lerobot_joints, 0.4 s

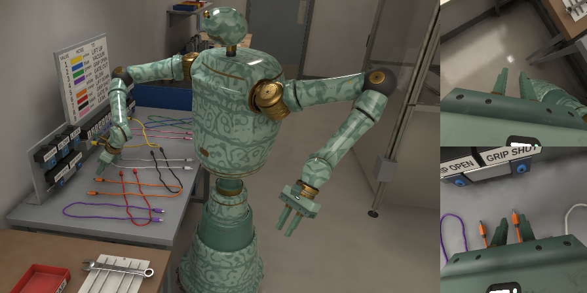R joints 83 40 -118 103 69 -88 149, 482 -277 59, 38 -34 -86, -67 -74 0, 26. L joints 50 128 -103 138 33 -15 56, 190 480 153, 50 0 -87, -1 -100 0, 25. Torso joints 422. Base. Camera 822 942 827, -55 -69 -47, -80 60 5
{"right_j1.pos": 83.4, "right_j2.pos": 40.2, "right_j3.pos": -117.6, "right_j4.pos": 102.7, "right_j5.pos": 68.8, "right_j6.pos": -87.5, "right_j7.pos": 149.0, "right_grip.pos": 23, "left_j1.pos": 50.0, "left_j2.pos": 128.4, "left_j3.pos": -103.2, "left_j4.pos": 138.1, "left_j5.pos": 32.8, "left_j6.pos": -14.5, "left_j7.pos": 56.3, "left_grip.pos": 23, "t1.pos": 421.8, "forward.pos": 0.0, "left.pos": 0.0, "turn_left.pos": 0.0}

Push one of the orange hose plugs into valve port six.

{"right_j1.pos": 81.7, "right_j2.pos": 39.6, "right_j3.pos": -117.6, "right_j4.pos": 100.4, "right_j5.pos": 67.2, "right_j6.pos": -85.6, "right_j7.pos": 147.9, "right_grip.pos": 23, "left_j1.pos": 50.0, "left_j2.pos": 128.4, "left_j3.pos": -103.2, "left_j4.pos": 138.1, "left_j5.pos": 32.8, "left_j6.pos": -14.6, "left_j7.pos": 56.4, "left_grip.pos": 23, "t1.pos": 421.8, "forward.pos": 0.1, "left.pos": -0.1, "turn_left.pos": 0.0}
